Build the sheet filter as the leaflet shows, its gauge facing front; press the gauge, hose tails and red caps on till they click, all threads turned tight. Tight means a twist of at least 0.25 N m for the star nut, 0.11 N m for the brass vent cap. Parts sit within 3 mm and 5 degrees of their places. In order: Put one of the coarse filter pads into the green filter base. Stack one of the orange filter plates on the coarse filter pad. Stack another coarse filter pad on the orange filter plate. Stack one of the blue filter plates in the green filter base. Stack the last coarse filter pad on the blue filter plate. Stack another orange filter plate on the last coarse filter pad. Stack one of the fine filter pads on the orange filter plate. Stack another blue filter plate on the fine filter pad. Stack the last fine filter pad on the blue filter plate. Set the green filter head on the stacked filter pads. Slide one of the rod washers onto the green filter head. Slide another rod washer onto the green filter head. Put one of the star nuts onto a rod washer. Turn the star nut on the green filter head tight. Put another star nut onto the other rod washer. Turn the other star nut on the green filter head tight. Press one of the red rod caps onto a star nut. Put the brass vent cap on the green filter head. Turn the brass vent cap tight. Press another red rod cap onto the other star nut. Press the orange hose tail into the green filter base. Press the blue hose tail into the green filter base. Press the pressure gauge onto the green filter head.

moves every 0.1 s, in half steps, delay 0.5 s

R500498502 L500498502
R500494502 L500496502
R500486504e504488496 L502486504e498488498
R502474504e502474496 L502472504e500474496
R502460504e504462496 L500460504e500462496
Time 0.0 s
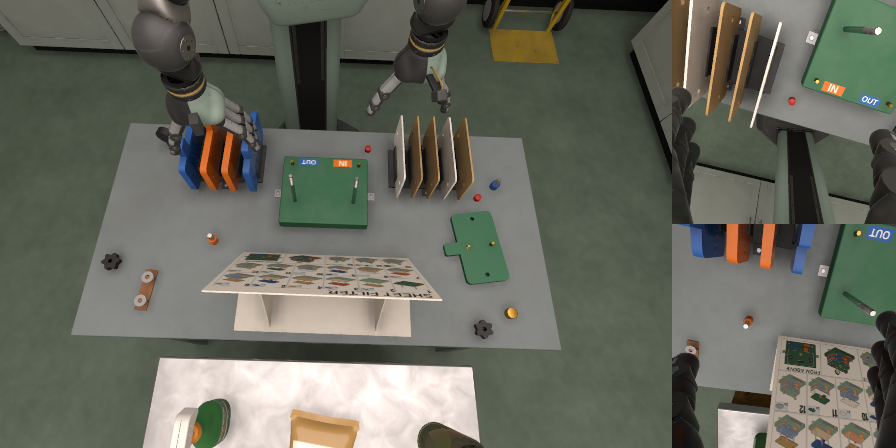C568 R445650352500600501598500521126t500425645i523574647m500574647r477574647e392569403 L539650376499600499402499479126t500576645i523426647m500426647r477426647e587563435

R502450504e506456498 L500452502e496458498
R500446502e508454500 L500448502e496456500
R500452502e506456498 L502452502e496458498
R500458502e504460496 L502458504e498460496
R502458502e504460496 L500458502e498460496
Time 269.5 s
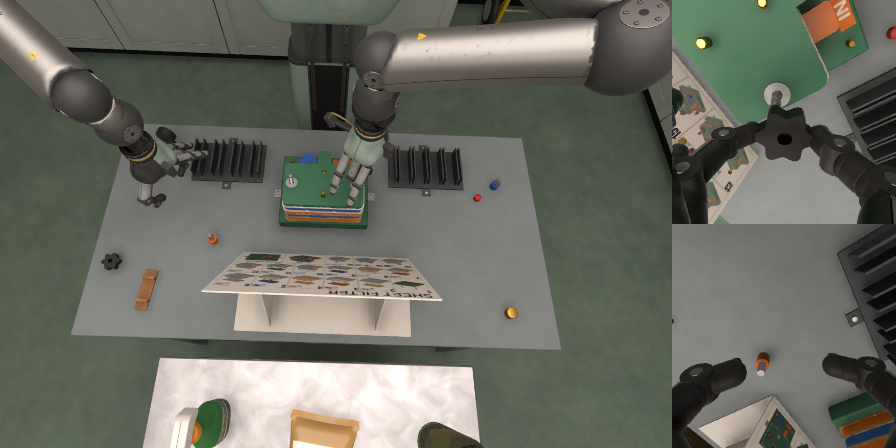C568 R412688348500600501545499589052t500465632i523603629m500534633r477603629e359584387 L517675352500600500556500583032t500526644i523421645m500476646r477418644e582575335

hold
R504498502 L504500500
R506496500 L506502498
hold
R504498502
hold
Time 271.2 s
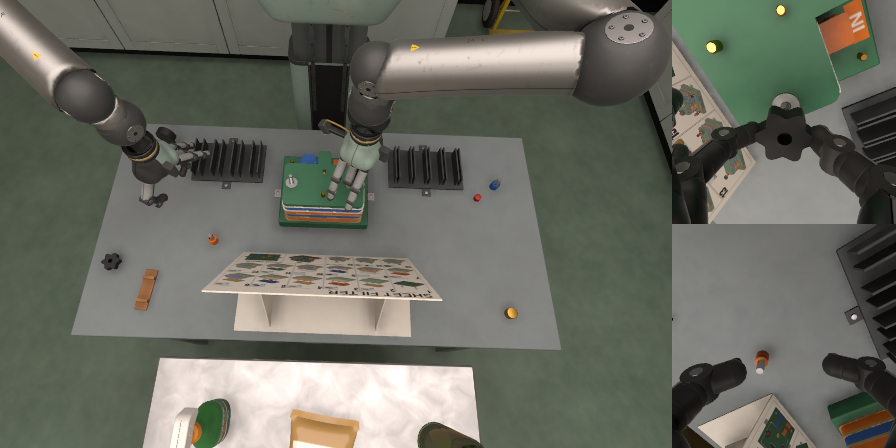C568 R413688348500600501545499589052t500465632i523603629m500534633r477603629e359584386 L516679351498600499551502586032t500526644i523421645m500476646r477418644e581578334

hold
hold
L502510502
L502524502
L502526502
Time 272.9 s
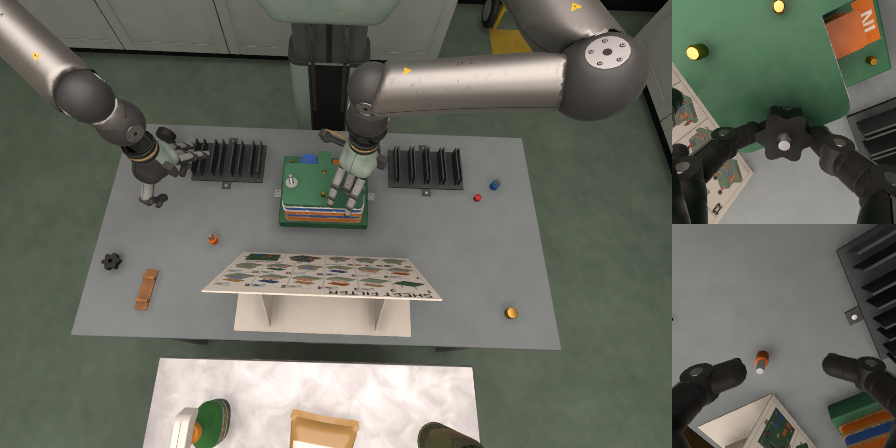C568 R413688348500600501545499589052t500465632i523603629m500534633r477603629e359584386 L516686351498600499555502584032t500526644i523421645m500476646r477418644e580584333

L500498504500610500500e490482498
L502498504500608500500
L502500504500608500500e490480498
L502498504500608500500
L502498504500608500500
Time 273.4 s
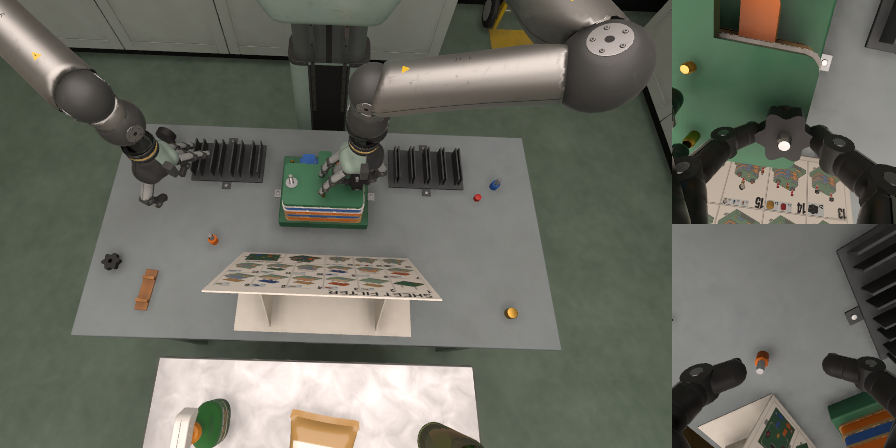C568 R413688348500600501546499589052t500465632i523603629m500534633r477603629e359584386 L515686351498600500600502498032t500526644i523421645m500476646r477418644e579580333

L502500504500608500500e484482501
L502500504500608500500
L504498504500608500500
L504498504500610500500
L504500504500608500500e484482501
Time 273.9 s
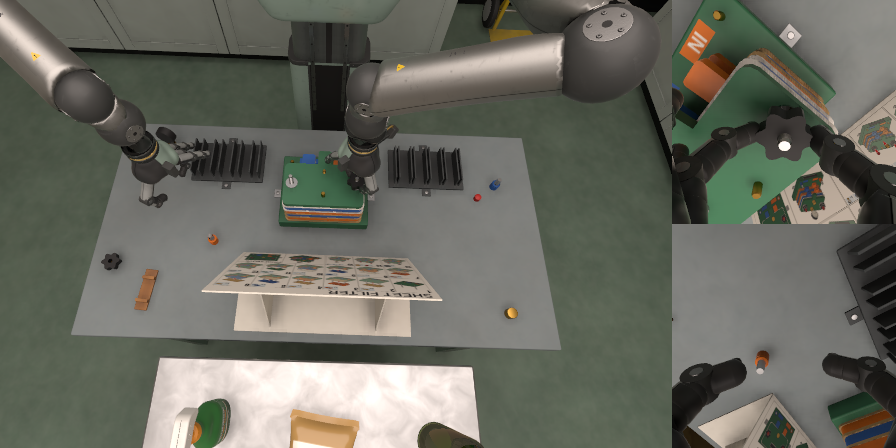C568 R412688348500600501545499589052t500465632i523603629m500534633r477603629e360583386 L515686351499600501549501413032t500526644i523421645m500476646r477418644e575575333

L504500504500608500500
L504498504500608500500e482480503
L504498502500606500500
L504500502500610500500
L504500502500612500500e486482502
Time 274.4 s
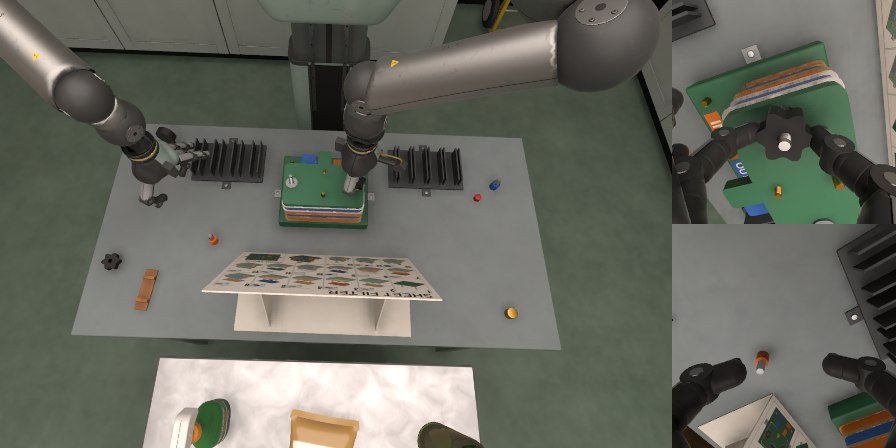C568 R412688348500600501546499589052t500465632i523603629m500534633r477603629e359583386 L515686352500600501451501413032t500526644i523421645m500476646r477418644e572571333

L504498502500608500500e502500500
L504498502500610500500
L504500502500608502500
L502500502500608502500e508504500
L502498502500610500500e514512498
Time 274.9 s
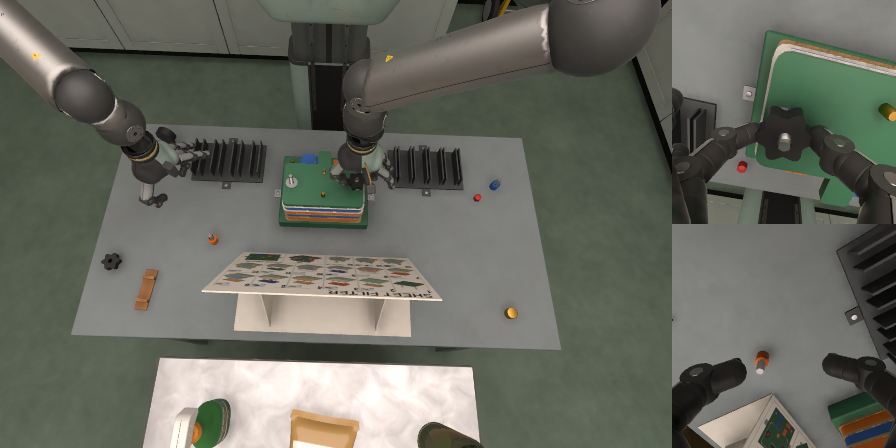C568 R413688348500600501545499589052t500465632i523603629m500534633r477603629e360583386 L515686352501600500400501496032t500526644i523421645m500476646r477418644e568566333

L502498502500606500500
L502500502500600500500
L502498502500562500500
L502498502500522500500
hold
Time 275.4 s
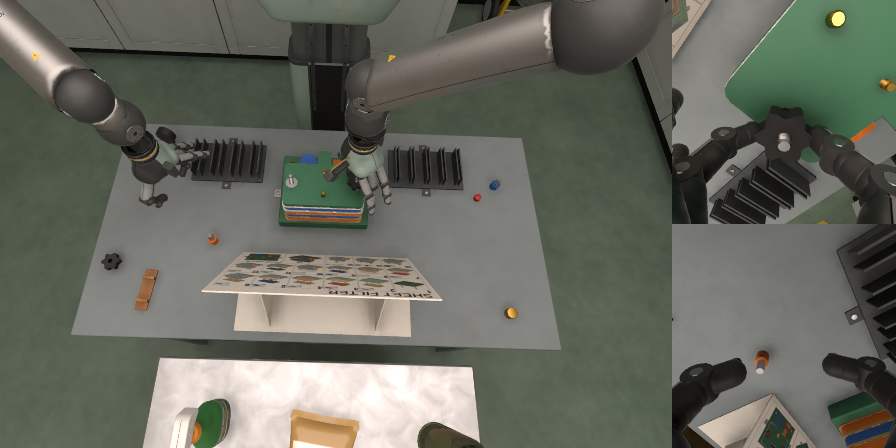C568 R413688348500600501545499589052t500465632i523603629m500534633r477603629e360583386 L515686352499600499446501584032t500526644i523421645m500476646r477418644e568565333

hold
Lt500493498m500511497
Lt500499500m500501500
Lt500501500m500499500
hold
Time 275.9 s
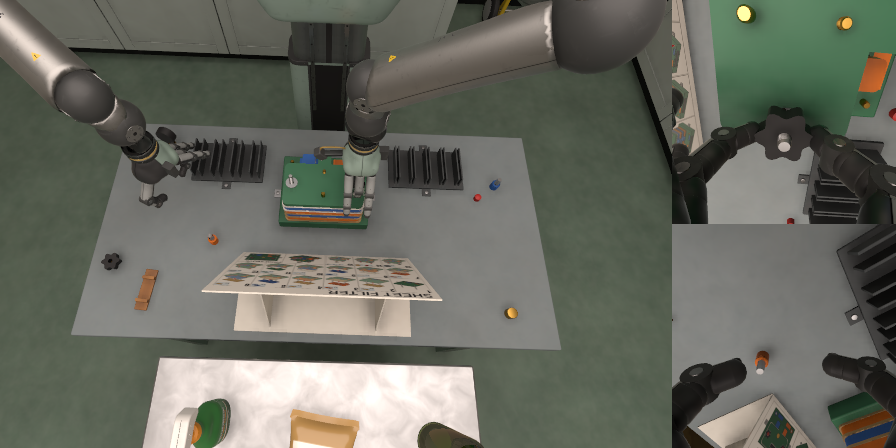C568 R413688348500600501546499589052t500465632i523603629m500534633r477603629e360583386 L516687351499600499501501600032t500526644i523421645m500476646r477418644e568565334

L502500502t500501500m500500499
Lt500501500m500499500
Lt500505500i500498499m500495500r500499499
Lt500508500i500488494m500492500r500489493
Lt500507500i500486492m500494500r500487492
Lt500504500i500486492r500487491
Li500487491r500488491
Li500489492r500491493
L502498502500474500500
L502498502500428500500r500497497e504508500
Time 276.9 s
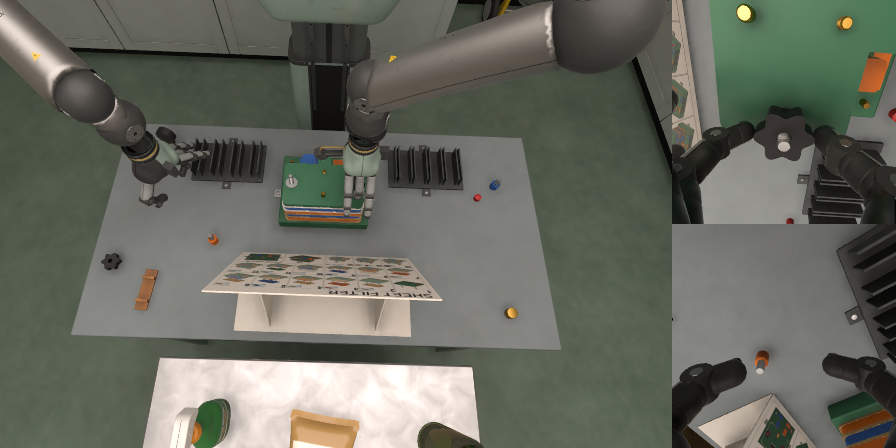C568 R413688348500600501545499589052t500465632i523603629m500534633r477603629e360583386 L516687351499600499501501600046t500532645i523415642m500469646r477414641e568565334

L502496502500398500500i500498498
L502496502500386500500
L502498502500386502500
L502498502500384502500i500498498e518516497
L502496504500384500500
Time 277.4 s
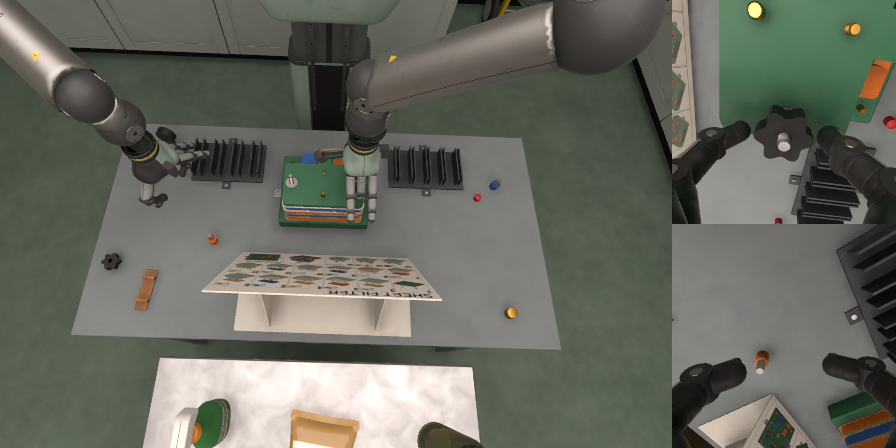C568 R413688348500600501545499589052t500465632i523603629m500534633r477603629e360583386 L515686351499600499486501599050t500535645i523399631m500467646r477398630e568565333

L502498504500386500500
L502500502500384500500e512518500
L502500502500386500500
L502498502500386500500
L500498504500386500500e506518500
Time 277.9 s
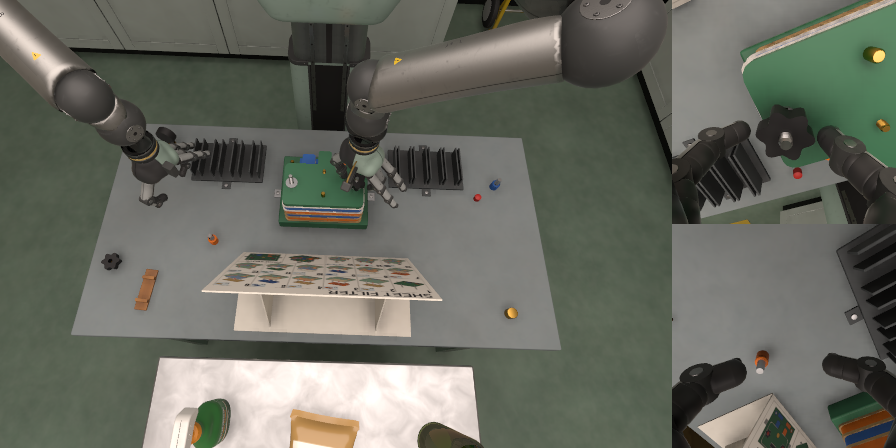C568 R413688348500600501545499589052t500465632i523603629m500534633r477603629e360583386 L516686351499600500406499535050t500535645i523399631m500467646r477398629e572569333

L502500504500384500500
L500498502500386500500
L502498502500384500500e504514500
L502500502500386500500
L502500502500386500500
